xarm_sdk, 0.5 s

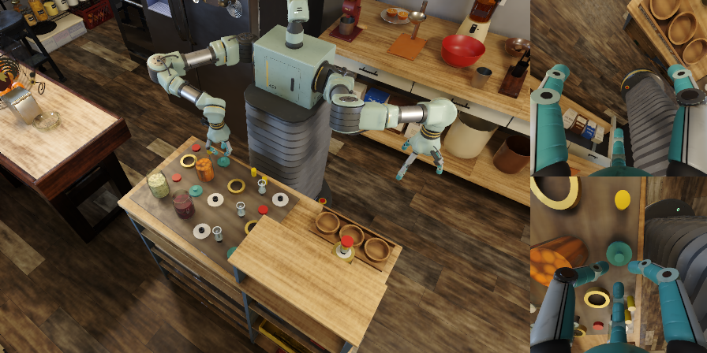R 369 -128 96, -1 0 -100, -82 58 0, 33, tips 0 -25 146, 21 12 147, -21 12 147. L 163 587 281, 0 0 -100, 96 -27 0, 142, tips 0 82 147, 71 -41 147, -71 -41 147. Base. Camera 1094 626 1221, -50 -36 -79, -57 82 -1
right.set_servo_cartesian([369.1, -127.7, 95.5, 179.7, -0.1, -125.2])
right.set_gripper_position(196)
right.move_thumb(0.0, -24.7, 146.4)
right.move_index(21.1, 12.0, 146.5)
right.move_middle(-21.0, 12.0, 146.5)
left.set_servo_cartesian([163.4, 587.0, 280.5, 180.0, 0.0, 74.4])
left.set_gripper_position(850)
left.move_thumb(0.0, 82.0, 146.6)
left.move_index(71.1, -41.0, 146.5)
left.move_middle(-71.1, -41.0, 146.5)
base.move(0.0, 0.0, 0.0)

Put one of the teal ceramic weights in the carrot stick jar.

right.set_servo_cartesian([368.4, -128.3, 80.8, 179.8, -0.1, -125.1])
right.set_gripper_position(198)
right.move_thumb(0.0, -25.5, 146.6)
right.move_index(21.3, 12.2, 146.6)
right.move_middle(-21.3, 12.2, 146.7)
left.set_servo_cartesian([163.1, 586.9, 280.6, 180.0, 0.1, 74.5])
base.move(0.0, 0.1, 0.0)
